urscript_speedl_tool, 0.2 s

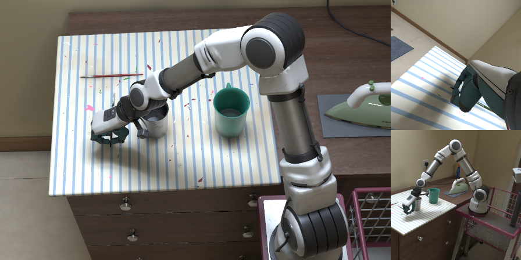R -223 1488 840, 0 100 0, -100 0 1, 0, tips 18 37 106, 19 51 108, 6 45 64, -10 42 58. Camera 1531, 0 86 51, 100 0 0

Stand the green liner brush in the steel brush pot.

speedl(in_tool([-0.002, -0.034, -0.119, 0.00, 0.14, 0.00]), a=5)
rq_move(255)
set_thumb([0.000, 0.000, 0.000])
set_index([0.000, 0.000, 0.000])
set_middle([0.000, 0.000, 0.000])
set_ring([0.000, 0.000, 0.000])
